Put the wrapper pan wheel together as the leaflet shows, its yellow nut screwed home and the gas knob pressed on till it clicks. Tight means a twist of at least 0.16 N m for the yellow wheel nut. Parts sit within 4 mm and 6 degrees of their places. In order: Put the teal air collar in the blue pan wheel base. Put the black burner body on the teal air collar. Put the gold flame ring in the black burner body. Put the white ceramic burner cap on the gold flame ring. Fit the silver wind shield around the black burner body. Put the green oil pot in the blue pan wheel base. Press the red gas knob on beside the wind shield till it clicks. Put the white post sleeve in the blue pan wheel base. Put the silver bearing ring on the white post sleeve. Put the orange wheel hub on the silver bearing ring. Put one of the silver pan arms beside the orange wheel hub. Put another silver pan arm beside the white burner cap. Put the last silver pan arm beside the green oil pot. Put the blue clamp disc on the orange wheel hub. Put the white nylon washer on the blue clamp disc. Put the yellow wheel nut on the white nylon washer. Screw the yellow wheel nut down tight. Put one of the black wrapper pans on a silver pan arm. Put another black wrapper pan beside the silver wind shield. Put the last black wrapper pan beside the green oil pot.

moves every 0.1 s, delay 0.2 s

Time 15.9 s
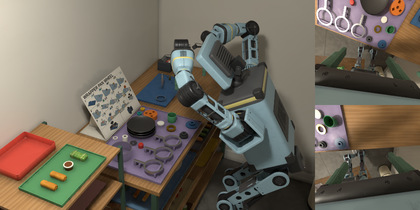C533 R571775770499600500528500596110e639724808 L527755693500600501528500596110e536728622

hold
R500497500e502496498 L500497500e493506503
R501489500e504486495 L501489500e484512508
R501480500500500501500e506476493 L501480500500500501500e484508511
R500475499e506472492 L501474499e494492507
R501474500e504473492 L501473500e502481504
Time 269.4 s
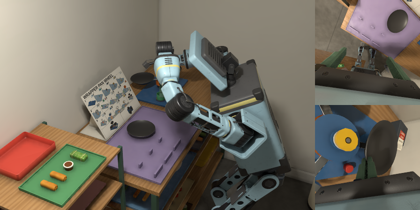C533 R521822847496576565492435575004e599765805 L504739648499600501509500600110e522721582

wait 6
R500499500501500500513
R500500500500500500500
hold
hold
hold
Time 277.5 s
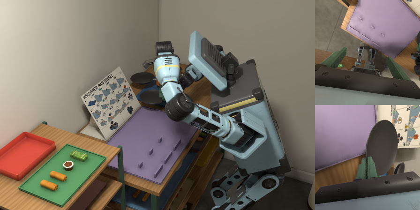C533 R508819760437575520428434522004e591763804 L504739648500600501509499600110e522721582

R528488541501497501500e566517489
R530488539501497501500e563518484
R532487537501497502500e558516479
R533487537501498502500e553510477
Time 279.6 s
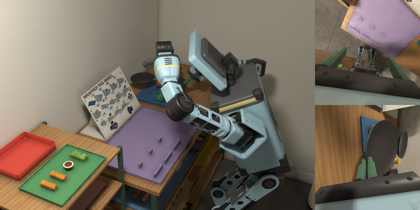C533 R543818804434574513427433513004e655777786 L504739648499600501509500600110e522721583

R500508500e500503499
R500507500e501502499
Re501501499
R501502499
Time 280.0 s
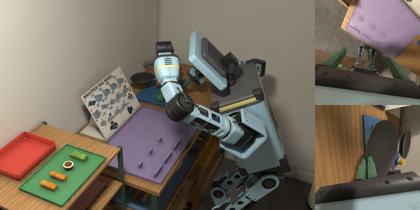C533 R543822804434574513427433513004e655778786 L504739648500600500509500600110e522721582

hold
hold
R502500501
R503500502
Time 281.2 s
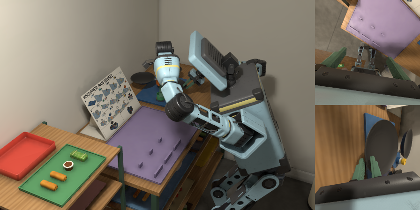C533 R544823805434574513427433512017e656778786 L504739648500600501509500600110e522721583

R516469496e513498488 Le500499501
R517457497500500500529e513495489 Le500500500
R515452497e509494492
R513452497500500500512e506493495
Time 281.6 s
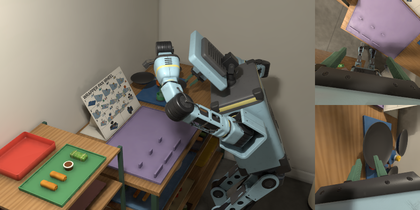C533 R549813804435574513427433512041e660777782 L504739648500600500509500600110e522721582

R510462498e503494498
R507474498e501498499
R503487499
R501496500
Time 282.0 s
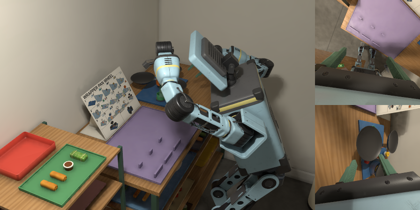C533 R554794803434574513427433512060e663774779 L504739648499600501509500600110e522721582

hold
hold
hold
hold
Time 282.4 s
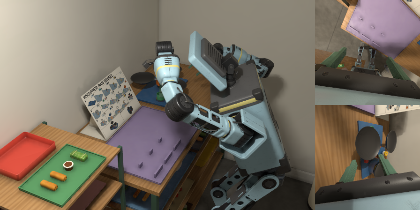C533 R555792802435574513427433512060e663774779 L504739648499600501509500600110e522721583

hold
hold
hold
hold
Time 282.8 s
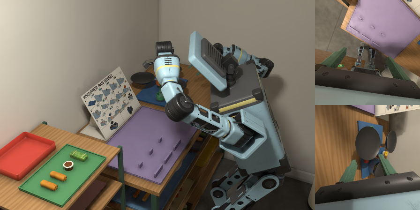C533 R555792803434574513427433512060e663774779 L504739648499600501509500600110e522721583

hold
hold
hold
hold
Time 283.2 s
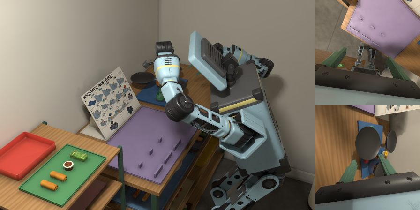C533 R555792803434574513427433512060e663774779 L504739648499600501509500600110e522721583

done
